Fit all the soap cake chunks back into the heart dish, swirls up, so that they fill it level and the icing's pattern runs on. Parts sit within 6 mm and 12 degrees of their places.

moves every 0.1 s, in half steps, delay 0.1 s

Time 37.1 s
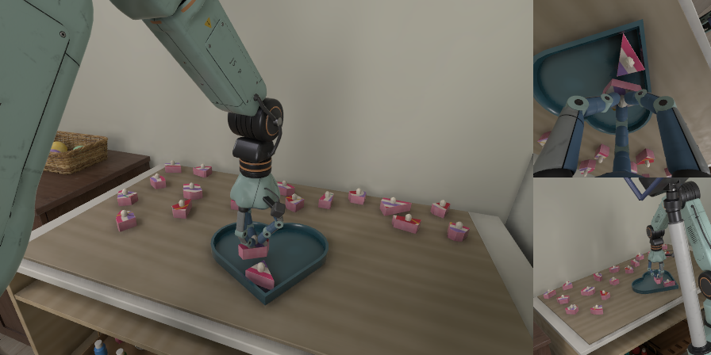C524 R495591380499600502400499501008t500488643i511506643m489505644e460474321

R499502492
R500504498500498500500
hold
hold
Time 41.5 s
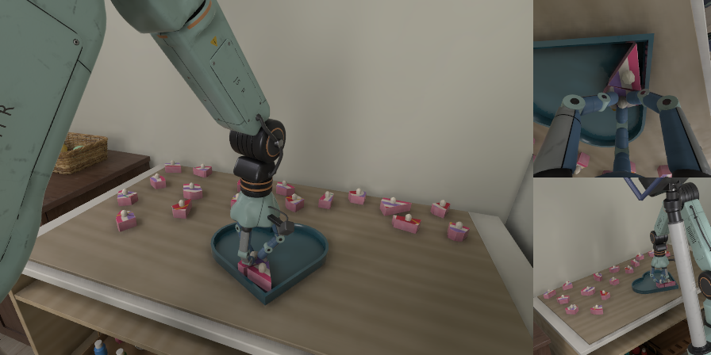C524 R495599377497600502401498484018t500483643i515509643m485508644e462476323

Rt500481504i516509503
Rt500497502i514508503m499501501
Rt500506500i514507503m504498500
Rt500508499i513504503
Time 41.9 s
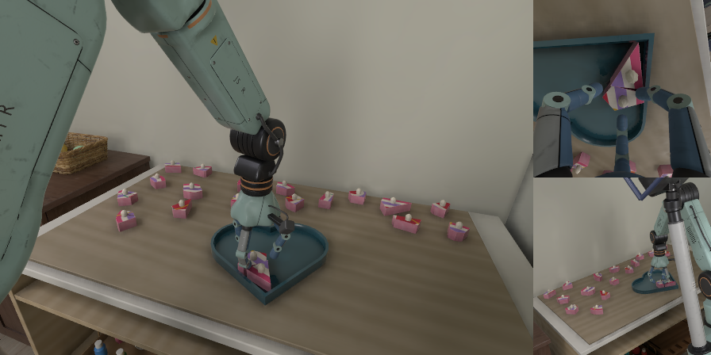C524 R495599377497600502401498485055t500461647i526518645m469518647e462476323

Ri512502503
Rt500502500i511501504
Ri511500504
Rt500501499i508499502m502499499
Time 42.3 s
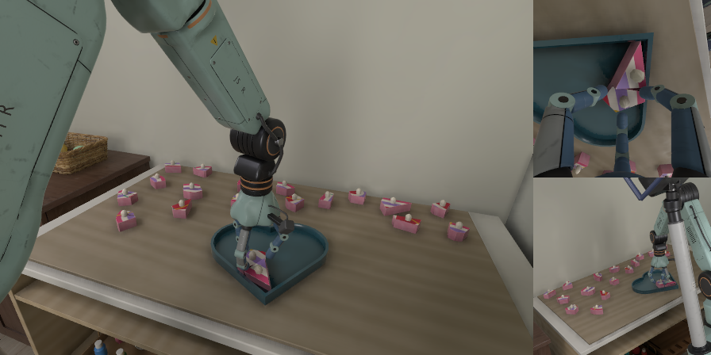C524 R495599377497600502401497485050t500468646i529520645m472516647e462476323

Rt500508498i494493499m510494497
Rt500513496i486488495m517490494
R500506498t500511497i488490496m513493495
Rt500493502i505500502m492505502
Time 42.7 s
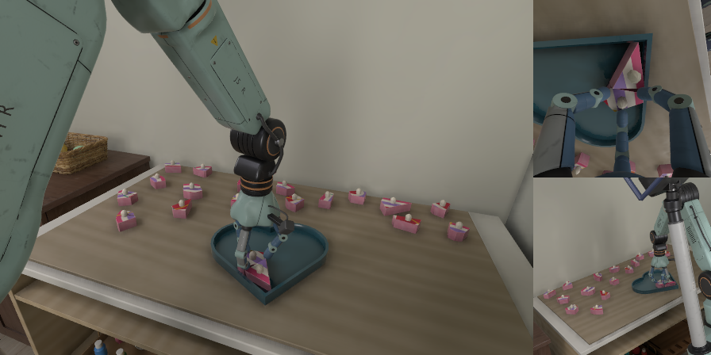C524 R495599377497600502401497485029t500476644i521513643m484510643e462476323

R498498500t500489503i509504504m486508504
R498482500t500488504i509505504m487507505
R500468498500502500500t500502502i500500503m500499502
R505468493500518500500t500512500i495497500m509494500
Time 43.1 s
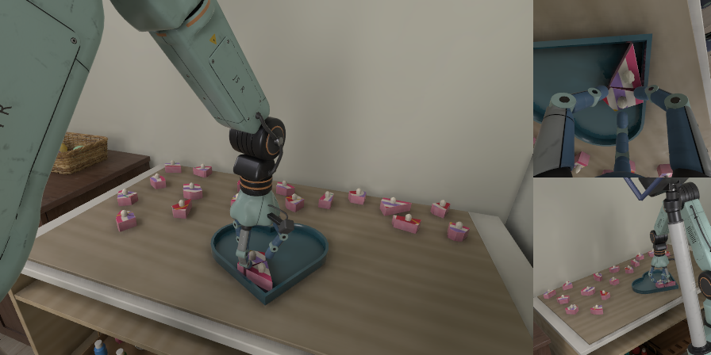C524 R495597377497600502401498485046t500467647i526515646m473516646e461475322

R508476487498536500500t500507498i493496498m508496498
R510488481498550500500t500516493i480489491m519489491
R511494477498558498500t500504499i497498499m503498499
R511498475498560498500t500510497i491495496m510494496
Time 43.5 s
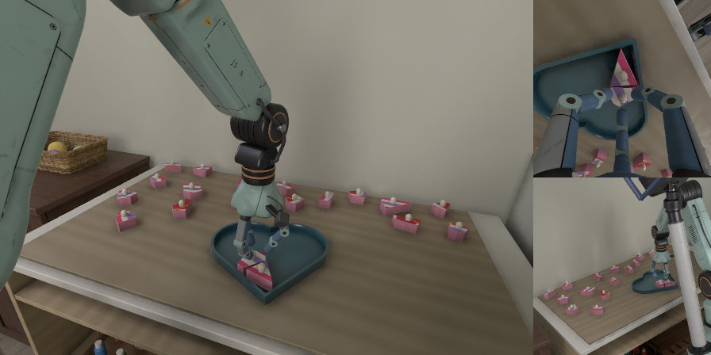C524 R497592373498600502401498515017t500482644i513508643m486508643e459472318

R511502475498558498500t500496503i506503504m495503504
R510504481498546498500t500502499i495497499m505498499
R507504489498532500500t500495503i505503504m494504504
R503504494500518500500
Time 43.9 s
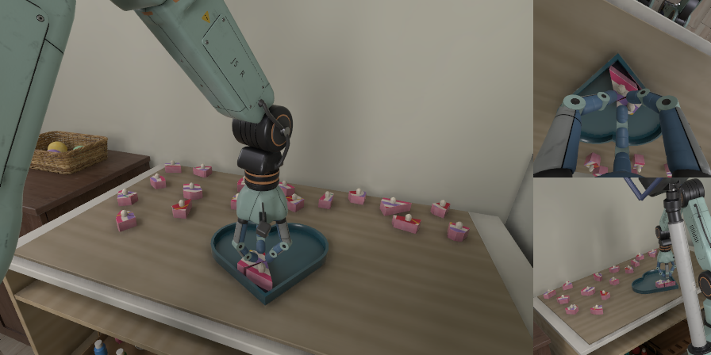C524 R499592369500600501414500551014t500483645i513507644m488507644e459472316

R500502496500508500500
R500500498
Rm499500500
R500502500500500500500
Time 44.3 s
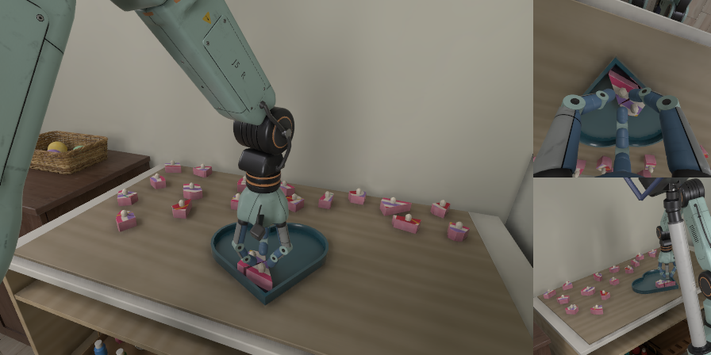C524 R499593368500600501417499556024t500480647i517510647m483510647e459472316

hold
hold
hold
R500516500
R498530500498500500500t500501500i499499500m501499500
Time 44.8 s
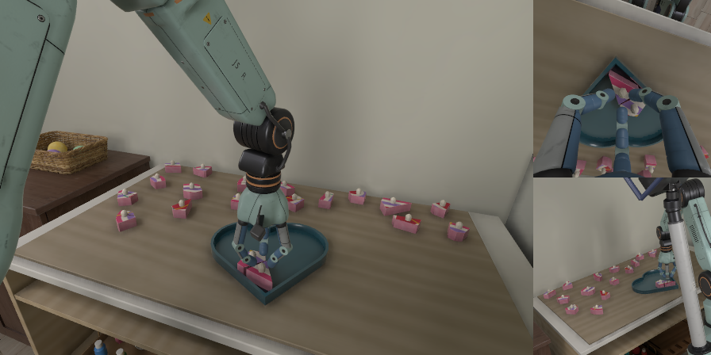C524 R499593368500600501417499556024t500480647i517510647m482510647e459472316

R498530500t500505498i494497498m505497498
R500522500t500501500i499500500m501500500
R500512500t500501500m501500500
Rt500503501i497498501m502499501
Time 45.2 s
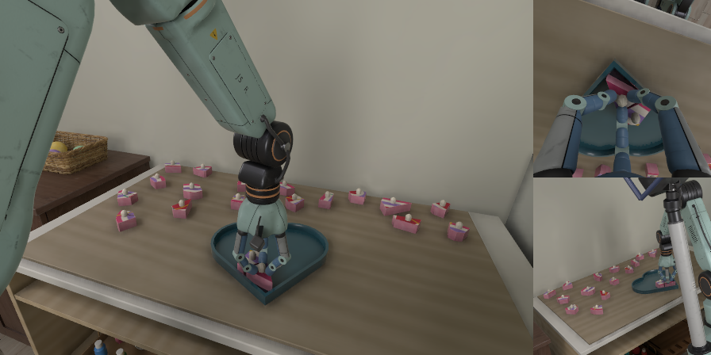C524 R499599368500600500417500556018t500483646i514508646m485509646e461474319

hold
Rt500504501m503498501
Rt500505500i496497500m504498500
Rt500505500i500499500m504497500
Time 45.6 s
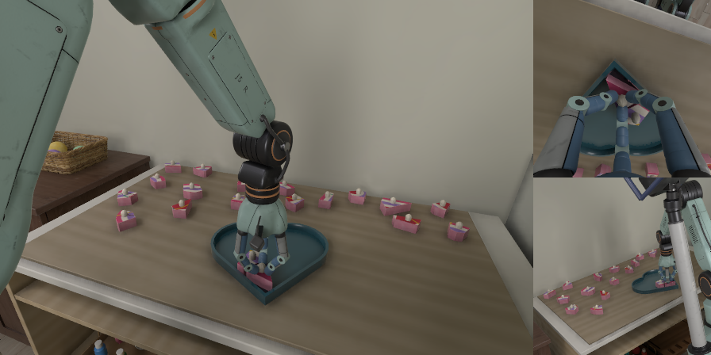C524 R499598368500600500417500556013t500486647i512507647m487508647e461474319

Rm501500500
Rt500509496i489493494m511494494
Rt500516490i478487485m521487485
Rt500522485i471483477m528483477
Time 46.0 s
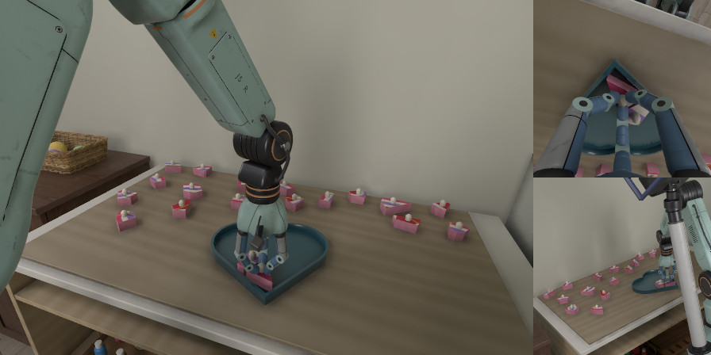C524 R499598368501600500417500556009t500489647i511507647m488507647e461474319

Rt500521486i472484478m527484479
Rt500521487
Ri473485480
hold
R498506500500504500500
R496504498500526500500
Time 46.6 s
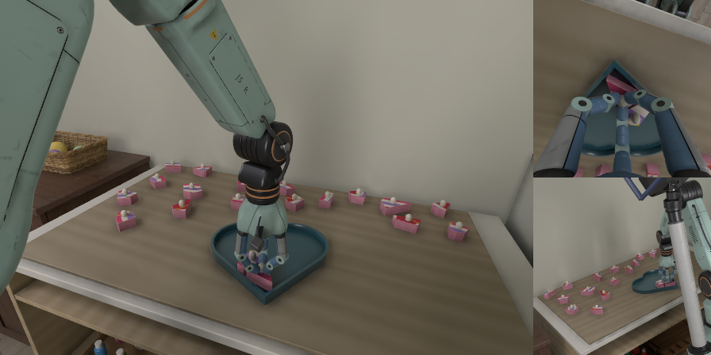C524 R499599368501600500418500557007t500489645i510506646m489507646e461474319

R493500495500544500500
R491500495500532498500
R493502495
R495502495500502500500
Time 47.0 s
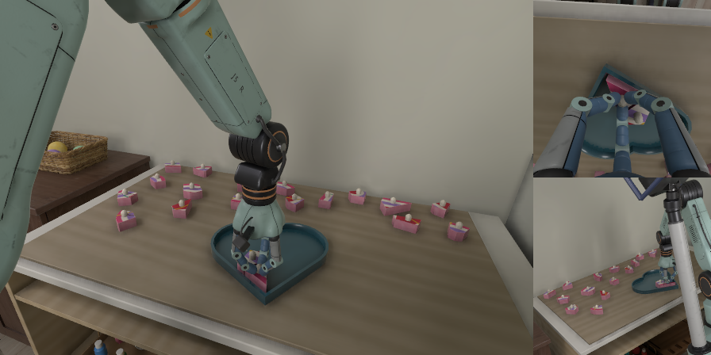C524 R498599367501600500432501573007t500489646i510506646m489507646e460473318

hold
R500502500
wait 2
Rt500511494i485492491m515492491
Rt500499500i499500500m501500500
Rt500498500i502501500m498501500
Rt500496500i503502500m497502500
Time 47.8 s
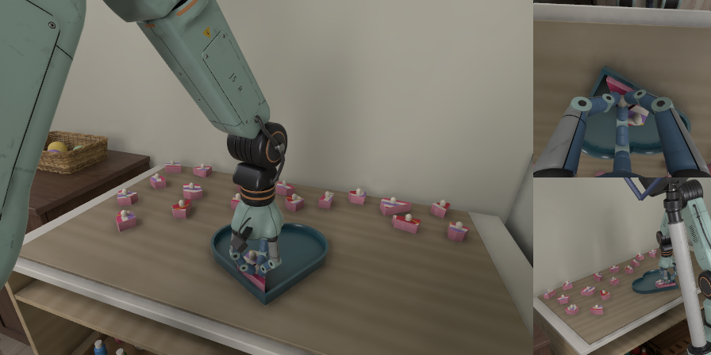C524 R497598367501600501432500573010t500488646i511506646m488507646e460473318

Rt500489500i509505500m491505500
Rt500480500i518510500m482510500
Rt500478500i520511500m481511500
Rt500482500i517510500m483510500
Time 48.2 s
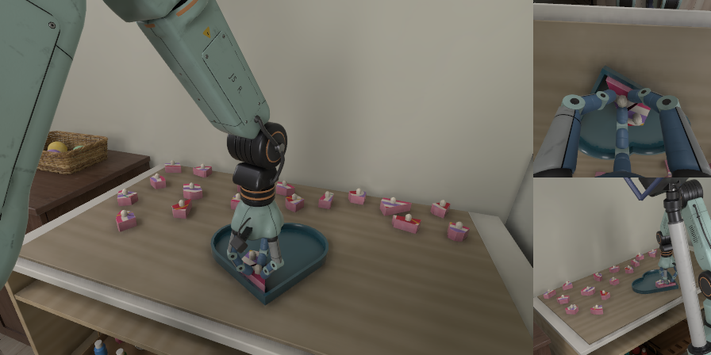C524 R497599367501600500432500573027t500478646i518510645m481511645e460473318

Rt500496501i504502501m488507501
Rt500504501i497499501
Ri495497501m502499501
Rt500504500m506496500
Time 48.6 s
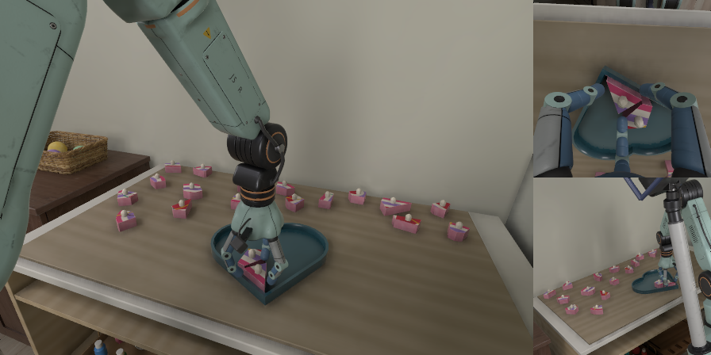C524 R497599367501600500432500573059t500464646i531518646m464521646e460473318

Rm508495500
hold
hold
hold
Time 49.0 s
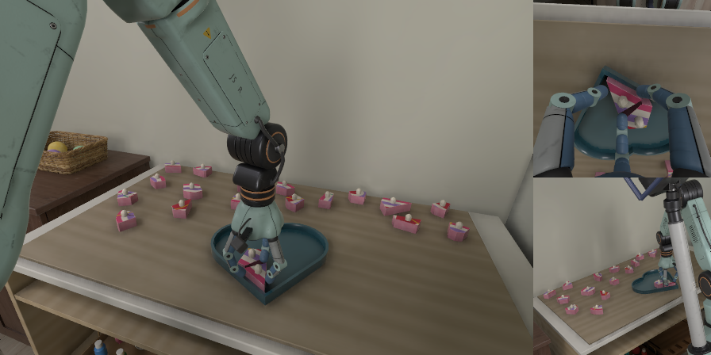C524 R497599367501600500432500573049t500468647i528516647m471517646e460473318

hold
R500498500
R500488500
R500470500
R497466512500496500500t500511500i490495500m510495500
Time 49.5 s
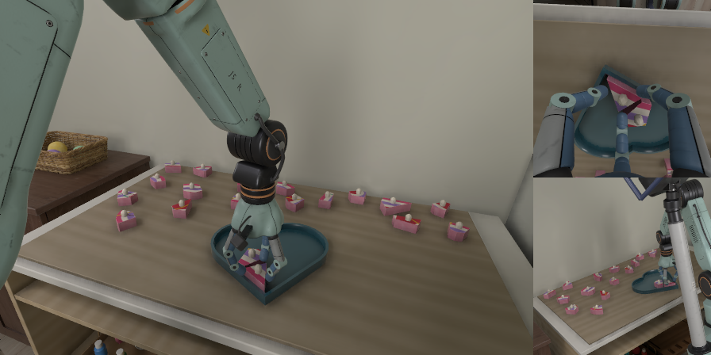C524 R497597367501600500432500573048t500468647i528516647m472516646e460473318

R490476535500488502500
R486490549500482502500t500502499i496498499m503498499
R488500547500484502500t500510496i487492494m512493495
R492504533502488502500t500504499i496497498m503498499
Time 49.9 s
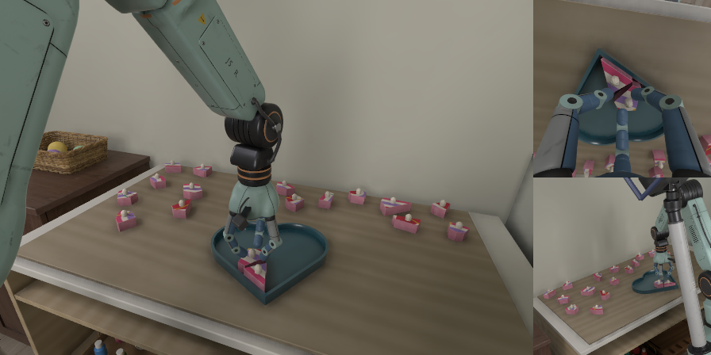C524 R495592374501600500425500566031t500476646i520512646m480512646e459472318

R494504517t500512497i487492495m513493495
R497502506500498500500t500515493i482490489m518489489
Rt500499501i501501501m500500501
Rt500490504i511507506m490506506
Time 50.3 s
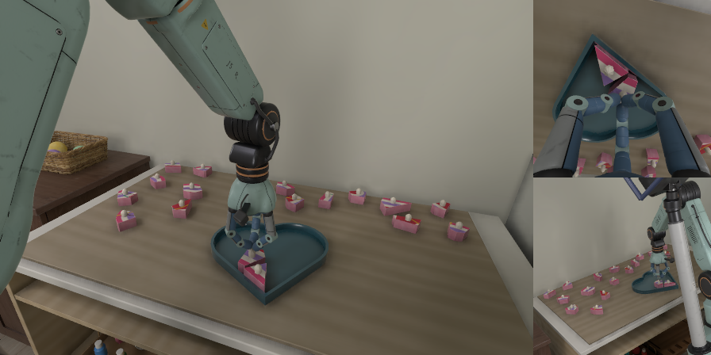C524 R494593378500600500423500563000t500491641i506503639m493503640e459474321

hold
Rt500495502
hold
hold
